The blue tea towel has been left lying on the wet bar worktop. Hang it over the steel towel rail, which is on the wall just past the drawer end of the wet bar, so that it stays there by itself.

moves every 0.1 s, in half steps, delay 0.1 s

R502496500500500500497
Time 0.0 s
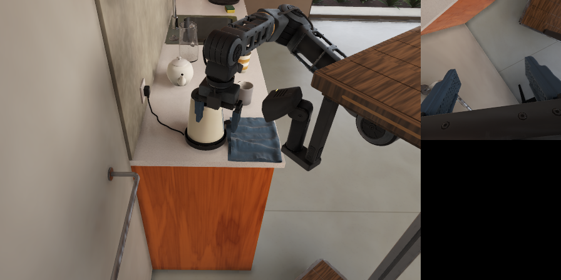C541 R507638420497600506593505464094e561592489

R509498512504498498500
R516504533510494495493
R525508557516490493500
R534510576524486491497e535490522
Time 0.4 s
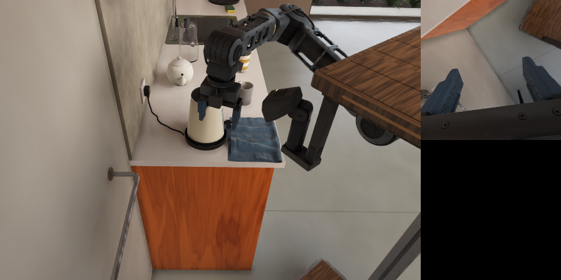C541 R509639425499599511594504467087e563592490

R541512590528482491500e543486524
R545512596530482490496e549490527
R545512598530482492500e554492529
R547510598530480492497e558492529
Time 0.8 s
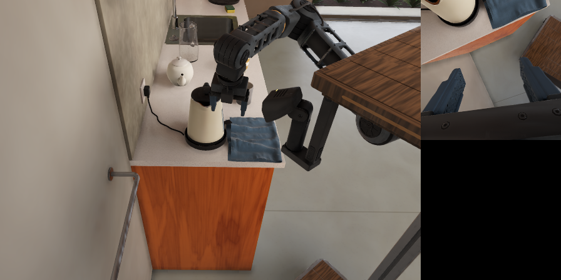C541 R518642445503595532598503481080e572590495

R547510598530480494500e566492531
R547510598528480497497
R549508596526478497500
R549508594524478497496
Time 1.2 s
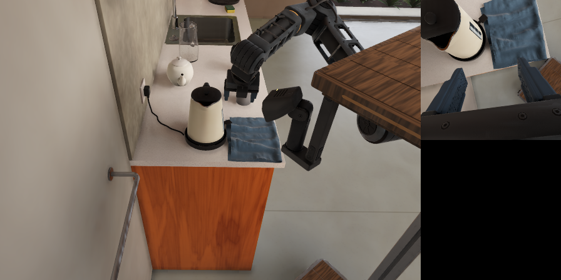C541 R528645468500586551600502497074e587589502

R549510592522476499500e600502527
R549514592520474501497e611504522
R547520590518472501500
R545526586514472501496
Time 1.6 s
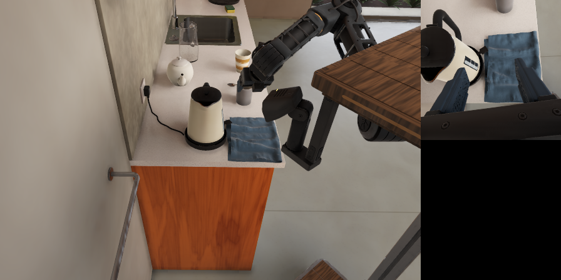C541 R538649489489576564599500517067e609590509

R544534582510472503500
R542544578508470504500
R540556570508468504500e632550491
R539562564506468504500
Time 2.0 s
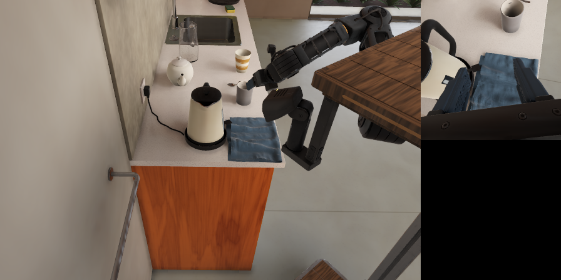C541 R548658507473571565592500539063e638599511

R539568556504468504500
R541572550504466504500
R542576544502466502500
R546578538502466502500
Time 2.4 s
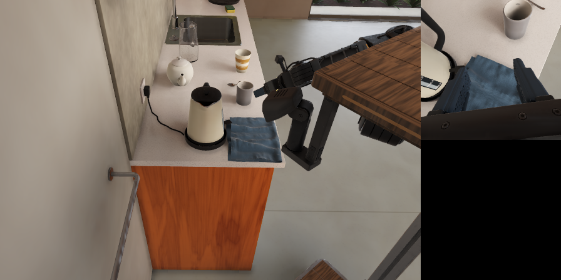C541 R556674520455568559579500561063e666611505

R548580530502466504500
R549582521502468504500
R541582516502468504500
R528580507502468502500
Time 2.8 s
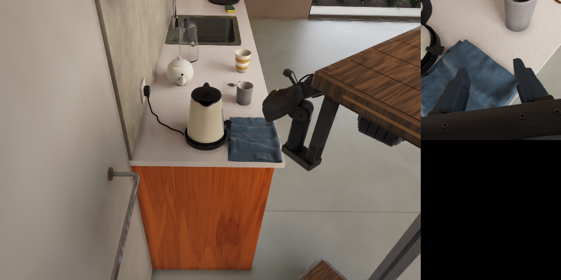C541 R567693526440565547562500579063e685622494

R516566501500474502500
R504546498500482502500
R500526496500490500500
hold
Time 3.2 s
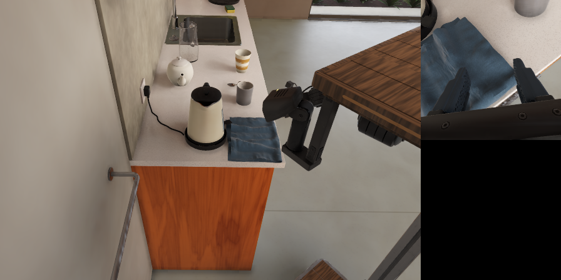C541 R569706527432564536547500588063e688627491

hold
hold
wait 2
R498494496
R498492496
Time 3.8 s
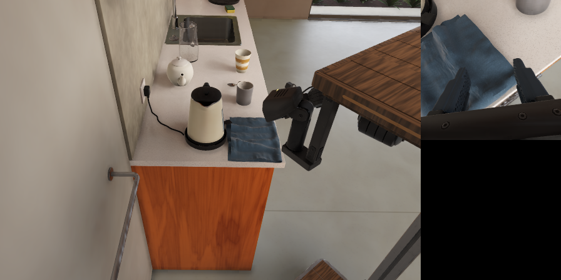C541 R569707527432564535546500589063e688627491

hold
hold
hold
R500502496
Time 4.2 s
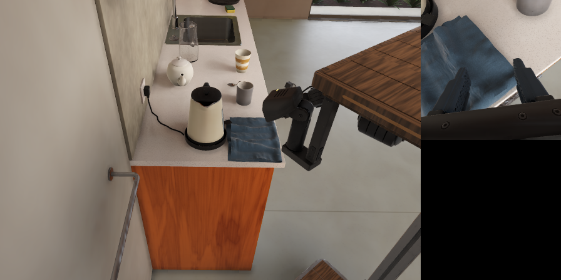C541 R569706526432564535546500589063e688626491

R498506496
R496506496
R496506496
R496506496
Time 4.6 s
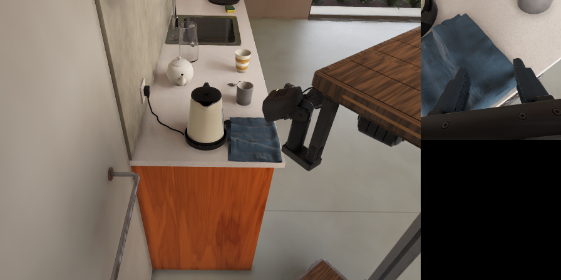C541 R568708526432564535546500589063e687628492

R496506494
R498508494
R498508496
R496506496
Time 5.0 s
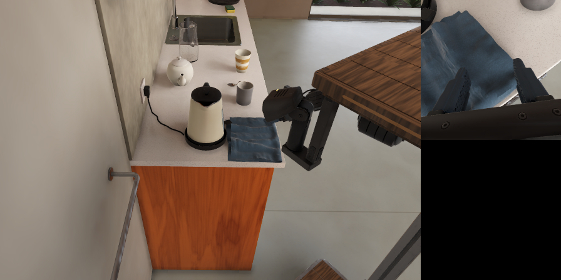C541 R567710526432564535546500589063e687631492

R496506496
R496508496
R498508496
R498508496
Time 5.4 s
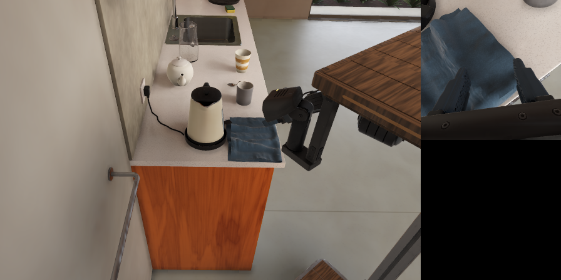C541 R566713525432564535546500589063e686633492

R498506496
R500506498
R500508498
R500508498
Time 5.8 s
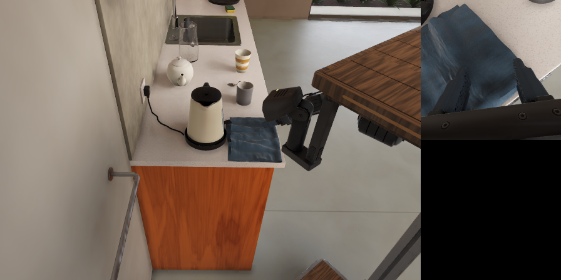C541 R566715525432564535546500589063e686636492

R500506498
R500506498
R500508498
R500508498500502500497
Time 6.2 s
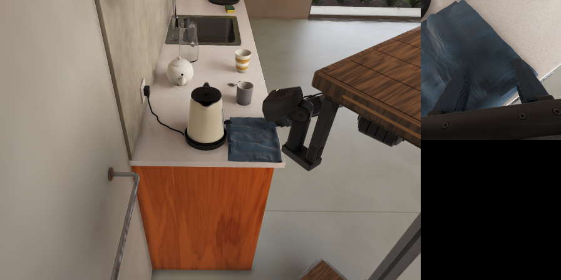C541 R566717525432564535546500589063e686638492

R500496498500500500496
R500496498500500500509
R500498498
hold
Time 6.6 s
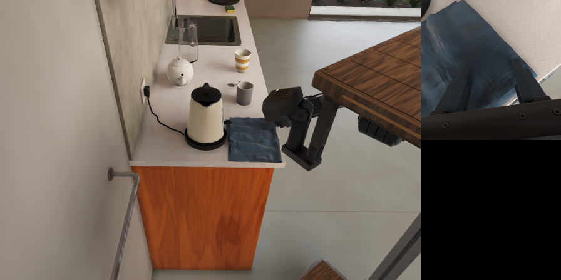C541 R566717525432564536546500589059e686639492

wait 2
R502498498
R502500498500500500490
R500500498500500500490
R500500498500500500490
hold
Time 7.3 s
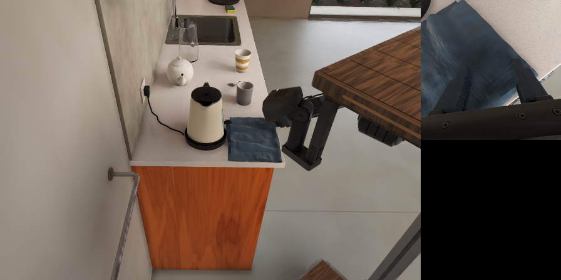C541 R566717525432564536546500589062e686639492

R502500498500500498490
R502500498500500498490
R500500498500500500490
R500500498500500500490
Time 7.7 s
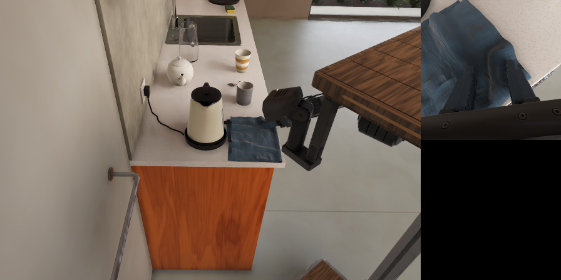C541 R566717525432564536546500589042e686639492

R502500500500500500490
R502500500500500500490
R500500498500502498490
R500500498500502498490
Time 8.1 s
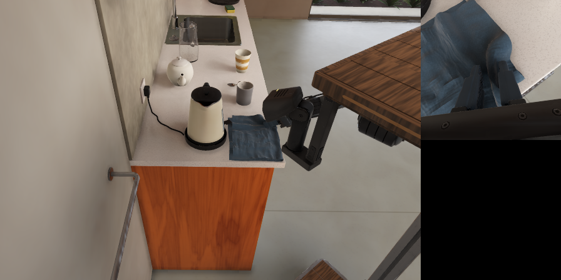C541 R566717525432564535546500589023e686639491

R500500498500500500491
R500500498500500500494
R500500498500500500495
hold
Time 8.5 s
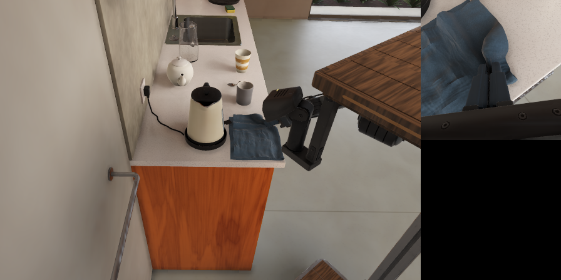C541 R566717525432564536547500588005e686639492

hold
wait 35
R502496498
R502484498e496482502
R500466498e496466502
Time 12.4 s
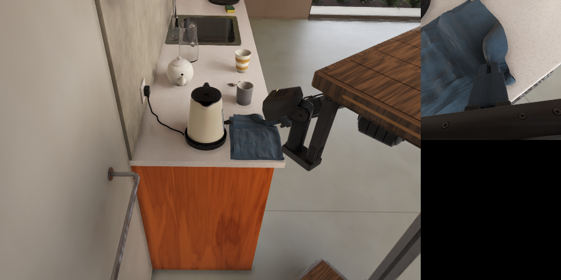C541 R566717525432564536547500588003e686639491

R500452498e498454502
R500446498e498448502
R500446498e498448502
R500452498e498454502
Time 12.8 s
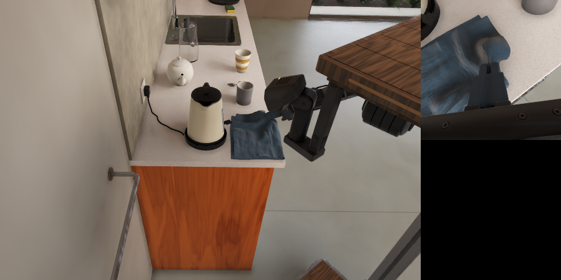C541 R566707525432564536547500588003e686629492

R500456498e500460500
R500460498e500464500
R500468498e500472498
Re502488498
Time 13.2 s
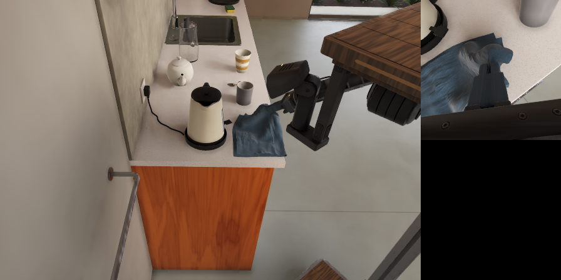C541 R566698525432564536547500588003e686620492

hold
hold
R502494498
hold
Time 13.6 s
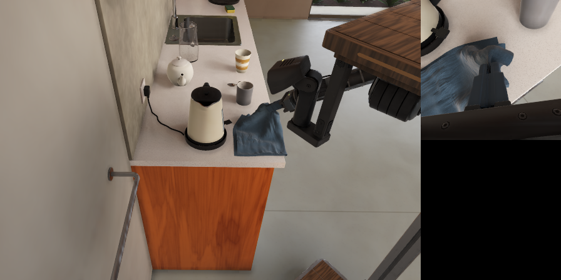C541 R566697525432564536547500588003e686619492

hold
R493478486500494500500
R486458471500488502500
R478440455500482502500
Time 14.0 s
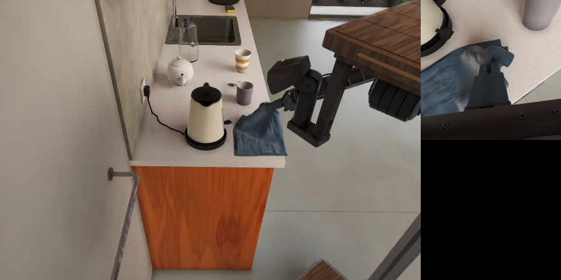C541 R565694523431564534544500590003e686616492

R471428443500478504500
R469424434500474504500e488434509
R466428426500472504500e481432511
R464432420500470504500e473430513
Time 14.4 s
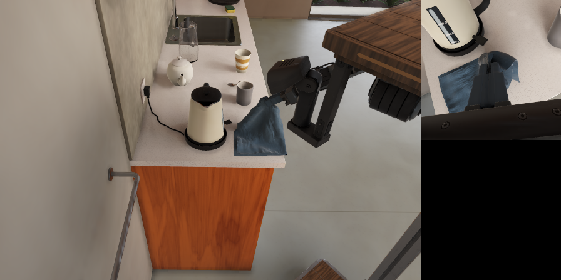C541 R559679510424562521528501596003e684602494

R462436418500470502500
R460440416500470502500
R457444412498468504500
R455450412498468504500
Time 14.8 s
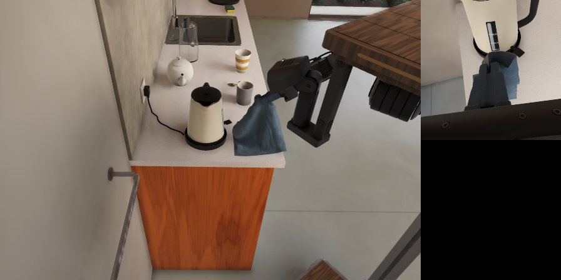C541 R550666492421561503505501600003e676587498

R451454412500470502500
R447458413500470500500
R443462413498470500500
R442466415498474500500
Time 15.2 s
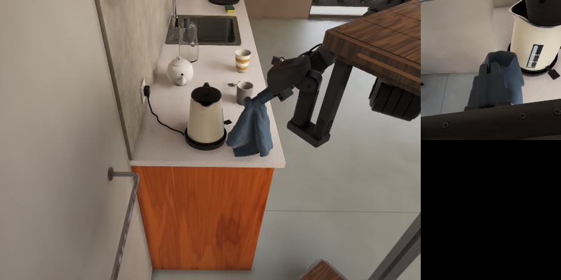C541 R539657473422560484481502598003e662576503

R440466417500476500500e411480523
R440468417500476502500e407484519
R438468419500478502500e403484513
R436468421500482502500e402490509
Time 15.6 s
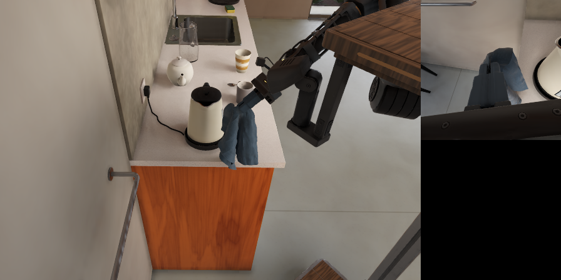C541 R526650455426560469463502593003e641570508

R434468423500484504500e404494505
R434464423498484506500
R436462425498486508500
R434458429498490508500
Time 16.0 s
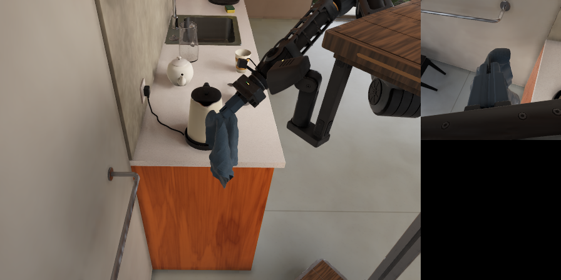C541 R511644438429557460452502588003e619567509

R432456429496492508500
R432454431495494510500
R433450435495498510500
R433448437492500508500e427520488
